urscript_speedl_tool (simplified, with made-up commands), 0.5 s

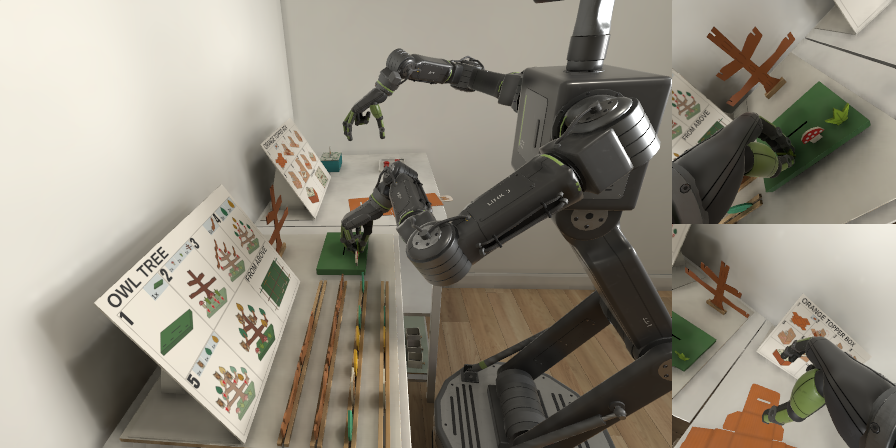R 71 280 1164, 0 100 0, -99 0 11, 84, tips 15 -3 124, 24 93 126, 6 97 125, -10 40 66, -21 39 60. L 24 505 875, -3 100 -6, 99 2 -17, 0, tips 16 -40 125, 24 -54 126, 6 -54 125, -10 -43 56, -22 -42 51. Base. Camera 554, -3 44 90, 100 7 0

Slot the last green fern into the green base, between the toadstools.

right: speedl(in_tool([0.169, 0.150, 0.008, -0.05, 0.01, 0.00]), a=5)
right: rq_move(141)
right: set_thumb([0.000, 0.038, 0.001])
right: set_index([0.000, -0.038, 0.000])
right: set_middle([0.000, -0.039, 0.000])
right: set_ring([0.000, 0.000, 0.000])
right: set_little([0.000, 0.000, 0.000])
left: speedl(in_tool([-0.002, -0.002, -0.019, -0.01, -0.01, -0.02]), a=5)
left: rq_move(191)
left: set_thumb([-0.001, 0.030, -0.002])
left: set_index([0.000, -0.019, 0.000])
left: set_middle([0.002, -0.020, 0.000])
left: set_ring([0.000, 0.005, 0.015])
left: set_little([0.001, 0.004, 0.010])
set_base([0.000, 0.000, 0.000])
